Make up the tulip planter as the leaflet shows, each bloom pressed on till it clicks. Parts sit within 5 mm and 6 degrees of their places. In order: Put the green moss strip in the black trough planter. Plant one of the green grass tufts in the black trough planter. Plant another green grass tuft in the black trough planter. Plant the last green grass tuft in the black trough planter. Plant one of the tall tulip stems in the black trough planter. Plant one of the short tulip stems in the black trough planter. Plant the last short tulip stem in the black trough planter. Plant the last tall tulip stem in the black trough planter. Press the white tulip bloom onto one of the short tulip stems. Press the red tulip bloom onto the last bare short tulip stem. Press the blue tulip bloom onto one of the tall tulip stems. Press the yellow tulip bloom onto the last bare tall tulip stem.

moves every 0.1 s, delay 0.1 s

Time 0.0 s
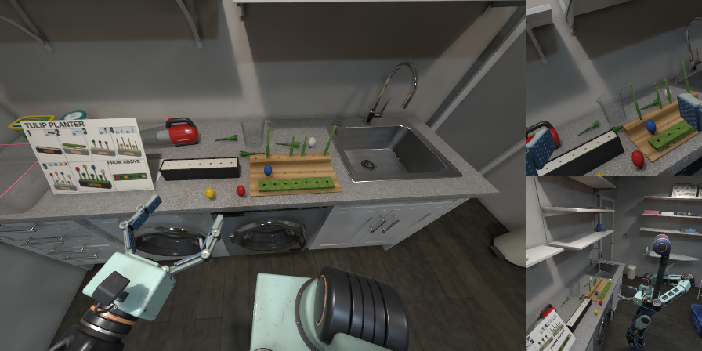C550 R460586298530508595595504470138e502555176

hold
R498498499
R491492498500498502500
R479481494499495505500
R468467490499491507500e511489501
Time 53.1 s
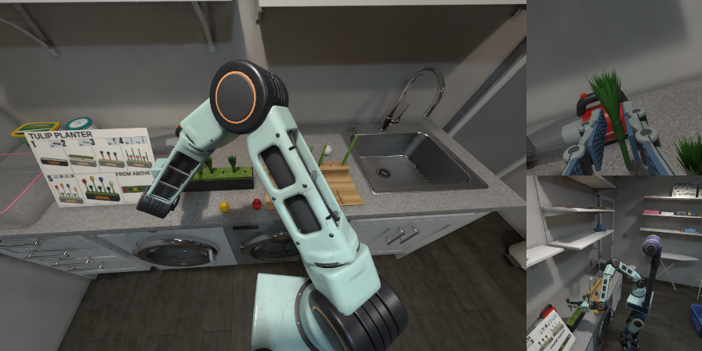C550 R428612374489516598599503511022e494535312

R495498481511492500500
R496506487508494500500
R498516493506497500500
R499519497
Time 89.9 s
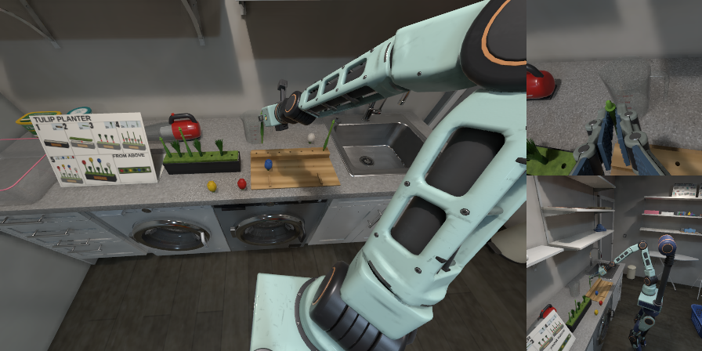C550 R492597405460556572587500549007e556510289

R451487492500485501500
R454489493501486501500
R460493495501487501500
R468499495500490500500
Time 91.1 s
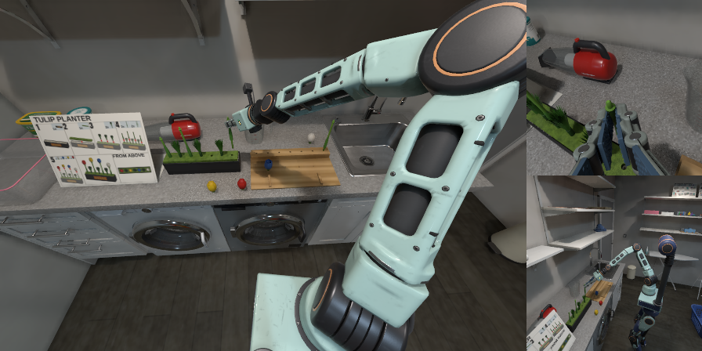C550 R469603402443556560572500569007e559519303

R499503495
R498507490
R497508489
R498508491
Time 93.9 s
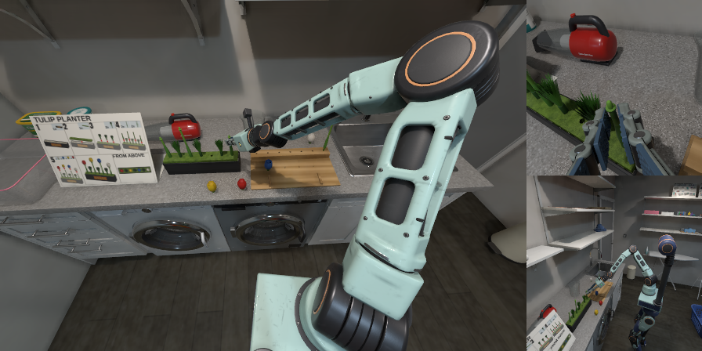C550 R467621397443556560572500569013e560526312

hold
hold
hold
hold
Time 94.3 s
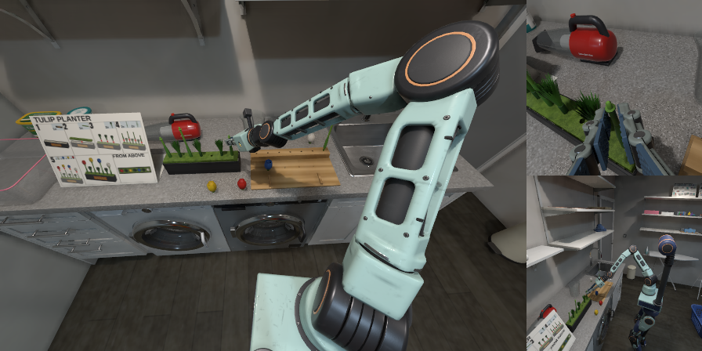C550 R467621397443556560572500569013e560526312

R507494493
R514487486500500500523
R520481481
R525481480500501500500
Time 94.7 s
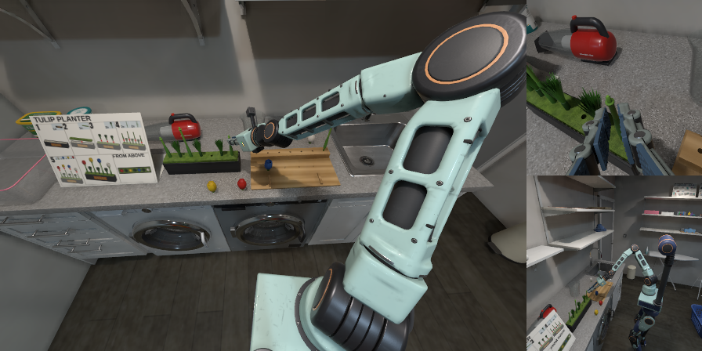C550 R473616392443555561573500569021e565522304

R534485487500505500500
R541489496500510500500
R548493504499513500500e503486471
R553497508499515500500e500488475
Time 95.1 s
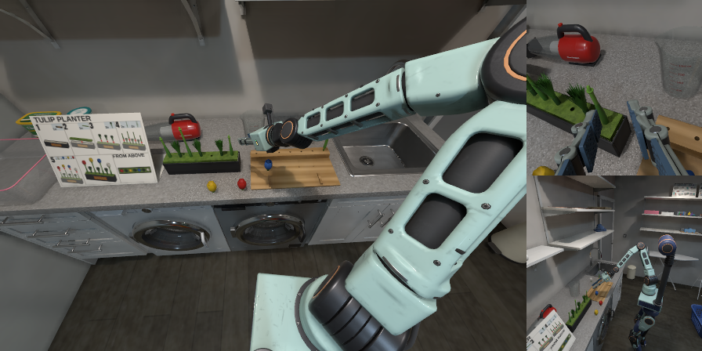C550 R493610389453556569583500556036e569515290

R555499511500516500500e499490480
R556499512500517500500
R555499512500517500500
R555500512500518500500
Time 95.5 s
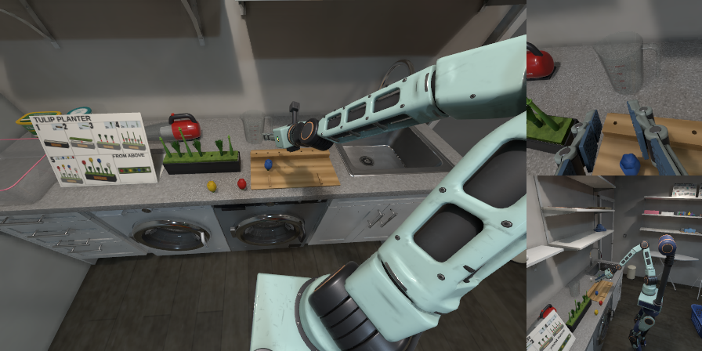C550 R515610393469556577593500537036e569512283

R555500512500518500500
R554500512500517499500
R556499512500517499500
R555499511500517500500
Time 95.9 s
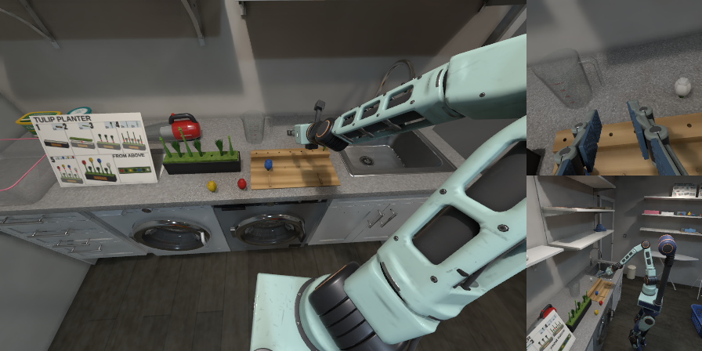C550 R542610399492556583600500509036e566510280

R555500511500517500500
R554500512500517499500e487498506
R549499511500516499500
R545498509500515499500
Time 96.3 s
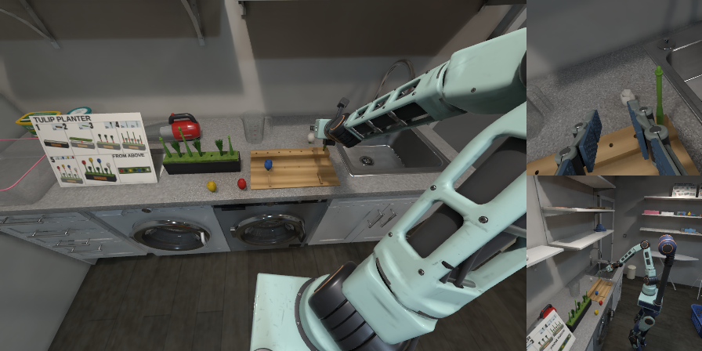C550 R563609403510556582599501487036e563509282

R534500506500511499500
R522500504500507500500
R511500502500504500500
hold
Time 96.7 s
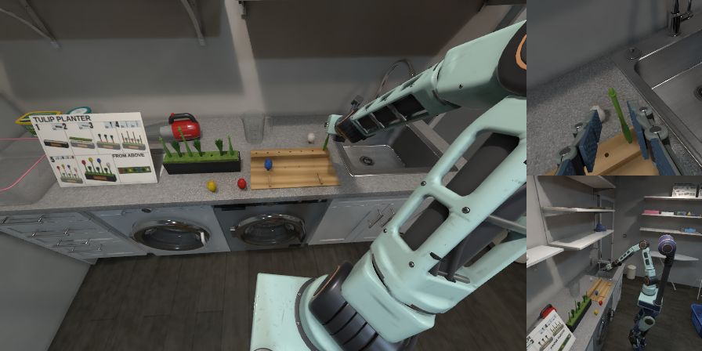C550 R574609405520556581597501476036e562510284

hold
R501505506500500500492
R503509513
R503510516
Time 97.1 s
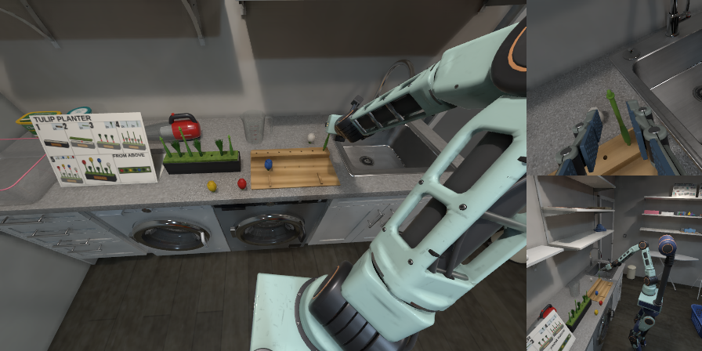C550 R574611407520556580597500475028e564512287

R502509514
R503508511
R502507510
R502506509
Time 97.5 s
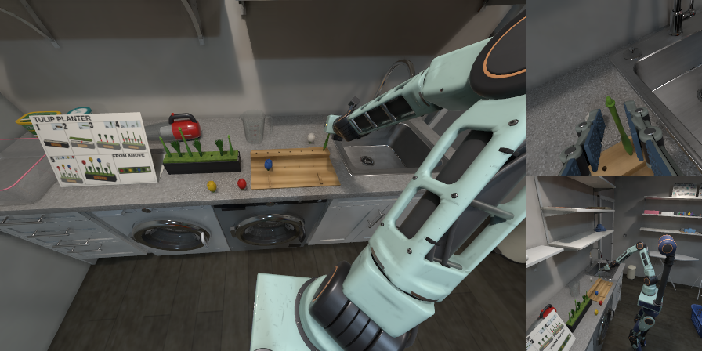C550 R576615413520556580597500475028e567515293

R501505507
R501503505
hold
hold
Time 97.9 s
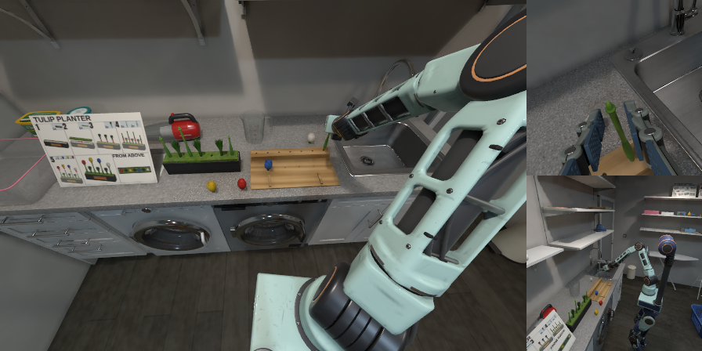C550 R576616415520556580597500475028e568517295

R500500499500500500472
hold
hold
hold
hold
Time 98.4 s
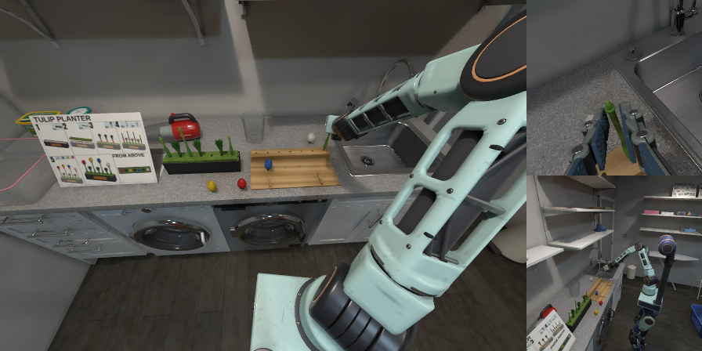C550 R576616415520556580597500475007e568517295

hold
R500498500
R500492500
R500486500
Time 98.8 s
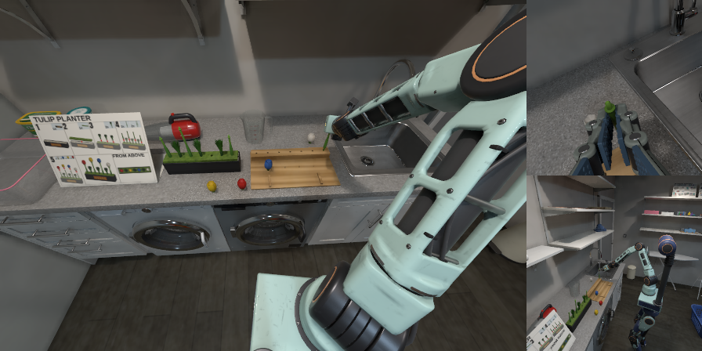C550 R576615415520556580597500475007e567516294

R500480500
R500478500
R500482500
R500487501
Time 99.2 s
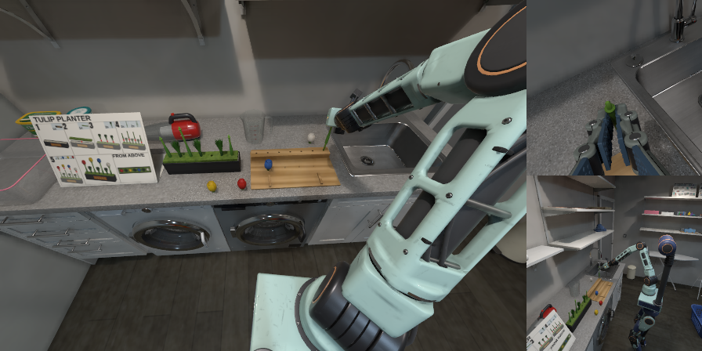C550 R576607415520556580597500475007e562512290

hold
R500498500
hold
hold
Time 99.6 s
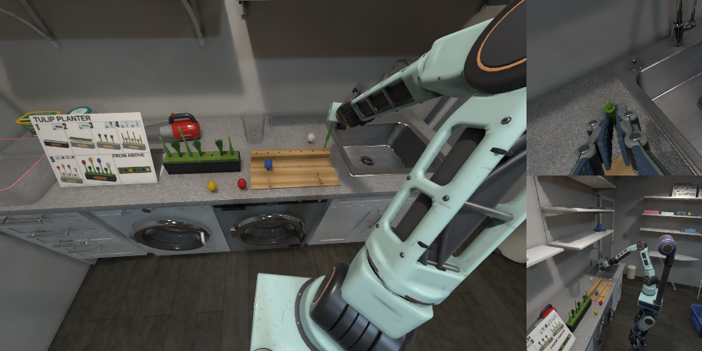C550 R576605415520556580597500475007e560511289

R489498499500498500500
R476495499501496499500
R463491499501494499500
R453488500502492500500
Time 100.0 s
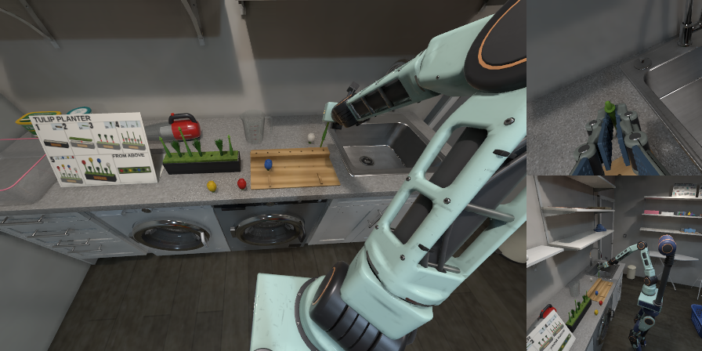C550 R566603415516555582598500481007e558510288

R448488499502492500500
R447489498502491500500
R446490498501491500500
R448490498501491500500
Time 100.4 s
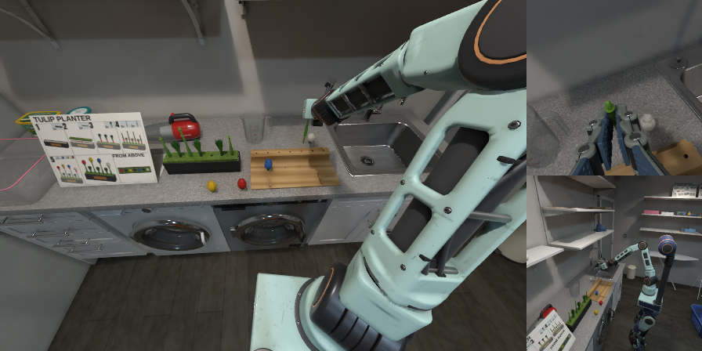C550 R543598414506553585600500493007e552508286

R446491499501490500500
R447492498501490501500
R447492498501490501500
R447491497502490500500
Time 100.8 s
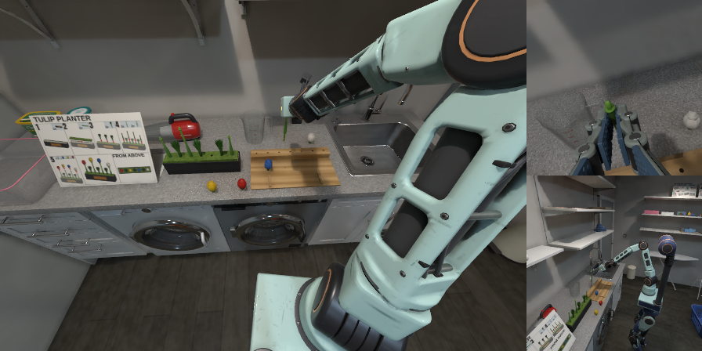C550 R520594414493551586600500508007e547507286

R447491497501490500500
R446491497501490500500
R447492497501490500500
R448492496501490501500
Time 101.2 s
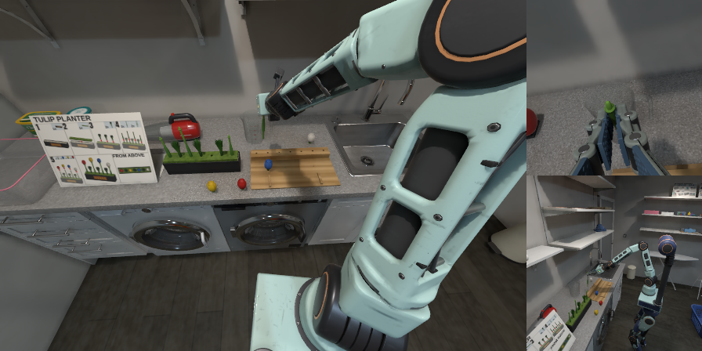C550 R493590412479550584597500524007e543507288

R447491496500490501500
R447491496500491500500
R448492495500491500500
R447493494500490500500
